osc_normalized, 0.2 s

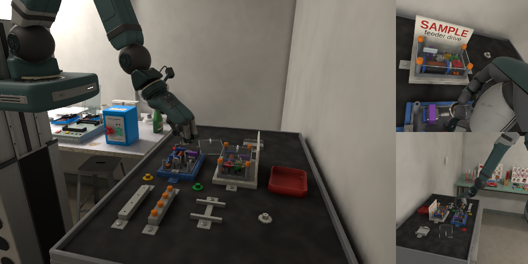R 544 -72 73, 10 27 -96, 82 -56 -7, 0, tips 18 35 106, 19 55 108, 6 43 68. Base. Camera 711 -655 315, -21 92 -33, 97 23 1

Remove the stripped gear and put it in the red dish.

[0.123, -0.012, 0.174, 0.011, 0.037, 0.001, 0.99, 0.000, 0.000, 0.000, 0.000, 0.000, 0.000, 0.000, 0.000, 0.000, 0.000, 0.000, 0.000]
